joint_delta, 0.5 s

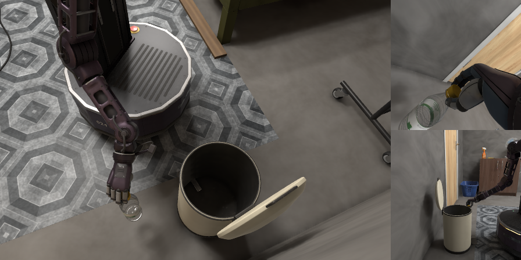R joints -16 13 22 72 -48 -40 94, 258 -498 277, 10 -31 -94, 24 -91 33, 24, tips 13 21 104, 18 57 105, 4 58 106, -10 52 103, -23 54 92. Torso joints 336. Camera 481 -662 1137, -11 47 -87, 93 37 8

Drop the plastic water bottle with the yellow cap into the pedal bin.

R449523492619596456415485t501511498i500494499m500495499r500500500l500500500
